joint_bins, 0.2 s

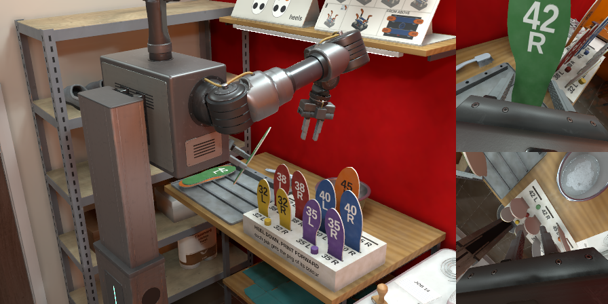R joints 105 13 -112 83 -69 28 -81, 549 -97 1099, -16 14 -98, 87 -45 -20, 32. L joints 67 52 -121 113 15 -15 -117, 491 166 942, 51 -68 -52, -80 -60 -1, 71. Torso joints 860. Base. Camera -682 -1155 1722, 59 71 -39, 76 -65 -4

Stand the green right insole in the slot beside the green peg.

123 112 139 109 126 137 155 75 125 129 129 126 137 142 114 147 128 128 128 128
